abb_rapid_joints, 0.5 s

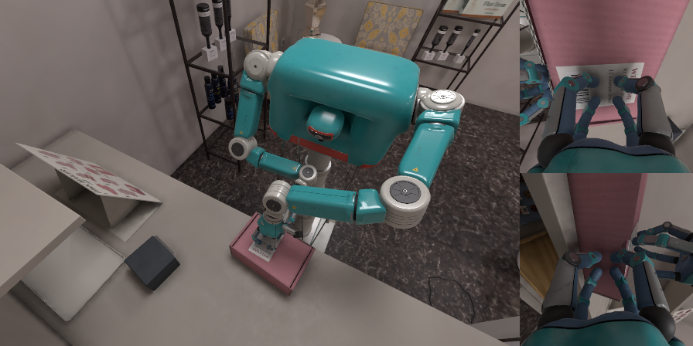R joints 26 8 -82 100 -44 -97 134, 369 -17 905, 93 -9 -35, 19 -72 67, 21, tips 0 -18 123, 17 0 122, 0 16 122, -19 0 123. L joints 83 14 -88 80 73 -71 -51, 457 -26 943, 20 -2 -98, 71 69 13, 32, tips 0 23 123, 22 0 122, 0 -22 122, -23 0 123. Torso joints 554. Base. Camera 747 93 1696, -55 -28 -79, -47 88 1
T_ROB_R: MoveAbsJ [25.6,8.0,-82.1,99.8,-44.2,-97.2,133.6], vmax, fine, tool0;
T_ROB_R: g_MoveTo 20.6;
T_ROB_R: Set_thumb [0.0,-18.1,122.9];
T_ROB_R: Set_index [16.7,0.0,122.4];
T_ROB_R: Set_middle [0.0,15.9,122.3];
T_ROB_R: Set_ring [-18.7,0.0,123.3];
T_ROB_L: MoveAbsJ [82.7,14.4,-88.4,79.6,72.9,-71.2,-51.1], vmax, fine, tool0;
T_ROB_L: g_MoveTo 31.9;
T_ROB_L: Set_thumb [0.0,23.4,123.3];
T_ROB_L: Set_index [22.2,0.0,122.3];
T_ROB_L: Set_middle [0.0,-21.9,122.5];
T_ROB_L: Set_ring [-22.9,0.0,123.0];
Set_torso [553.6];
Set_base [0.0,0.0,0.0];

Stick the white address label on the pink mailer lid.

T_ROB_R: MoveAbsJ [24.7,9.1,-82.3,106.3,-44.0,-100.4,129.0], vmax, fine, tool0;
T_ROB_R: g_MoveTo 40.4;
T_ROB_R: Set_thumb [0.0,-26.1,122.9];
T_ROB_R: Set_index [31.2,0.0,124.7];
T_ROB_R: Set_middle [0.0,33.0,124.5];
T_ROB_R: Set_ring [-26.7,0.0,123.3];
T_ROB_L: MoveAbsJ [84.5,17.8,-87.6,89.3,72.5,-74.2,-44.9], vmax, fine, tool0;
T_ROB_L: g_MoveTo 46.7;
T_ROB_L: Set_thumb [0.0,31.4,123.3];
T_ROB_L: Set_index [42.4,0.0,124.3];
T_ROB_L: Set_middle [0.0,-33.6,123.0];
T_ROB_L: Set_ring [-31.9,0.0,123.0];
